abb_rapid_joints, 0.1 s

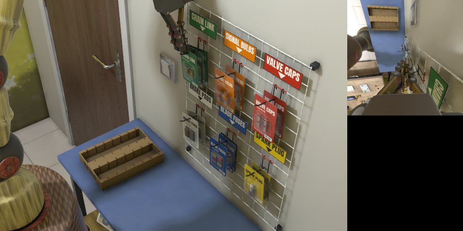R joints -25 7 18 82 -12 69 -75, 591 203 568, 15 -14 -98, 96 25 11, 0. Torso joints 407. Base. Camera 133 -851 1249, 29 71 -64, 92 -39 -1
MoveAbsJ [-24.9,6.8,18.5,81.8,-11.7,68.8,-75.0], vmax, fine, tool0;
g_MoveTo 0.2;
Set_torso [406.5];
Set_base [0.0,0.0,0.0];

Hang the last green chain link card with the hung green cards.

MoveAbsJ [-24.9,6.8,18.5,81.8,-11.8,68.8,-75.0], vmax, fine, tool0;
g_MoveTo 15.2;
Set_base [0.2,-0.1,0.0];
